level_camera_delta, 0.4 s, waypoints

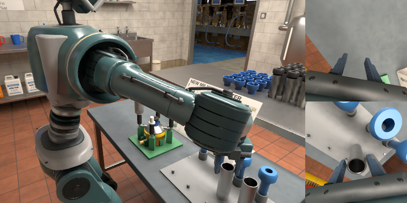R 248 482 534, -1 100 -1, 99 1 -11, 55. L -157 466 1154, 0 100 0, 100 0 -9, 46. Base. Camera 601, 0 40 92, 100 -1 0

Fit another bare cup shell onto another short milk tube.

R501507501500500500460 L500500500 B500500500
